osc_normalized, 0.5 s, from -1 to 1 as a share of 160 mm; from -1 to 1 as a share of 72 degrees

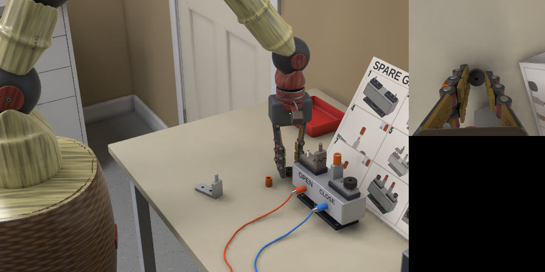R 617 126 38, -1 -1 -100, 100 1 -1, 25. Base. Camera 308 -1229 871, 7 88 -47, 99 -11 -5

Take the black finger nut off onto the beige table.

[0.000, 0.003, -0.049, 0.005, 0.002, -0.002, 0.44, 0.000, 0.000, 0.000]
